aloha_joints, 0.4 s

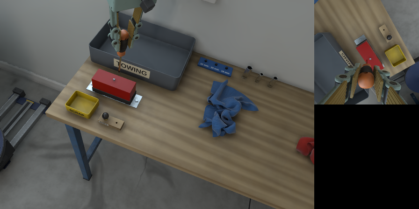R joints -22 42 78 8 65 -123, 825 363 296, -12 9 -99, -64 -77 1, 32. Torso joints 167. Camera 1084 -180 825, -12 57 -81, 92 37 12
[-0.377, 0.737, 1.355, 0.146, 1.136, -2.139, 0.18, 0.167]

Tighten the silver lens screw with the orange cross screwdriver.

[-0.458, 0.657, 1.538, 0.000, 0.950, -2.476, 0.00, 0.166]
